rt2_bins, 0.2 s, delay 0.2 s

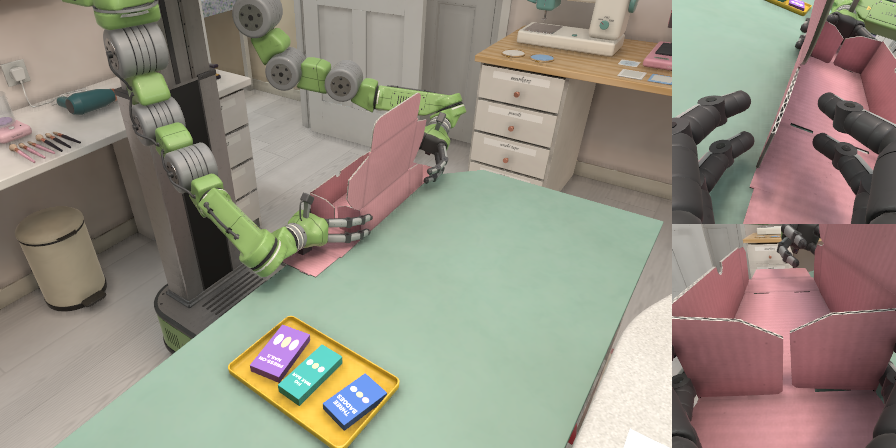R 559 -76 836, -1 99 -17, 100 1 0, 126, tips 18 -76 142, 18 81 141, -18 80 141, -18 -77 144. L 616 181 853, 16 -94 -30, -94 -24 26, 50, tips 19 33 146, 18 -33 147, -18 -33 147, -18 33 147. Base. Camera 1199 -888 1517, -51 64 -57, 79 61 -3

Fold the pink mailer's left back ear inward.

0 128 128 128 128 128 128 2 128 130 128 128 125 129 128 125 128 128 132 128 113 124 127 124 125 123 154 128 128 128 128 128 128 128 128 128 128 128 128 128 128 128
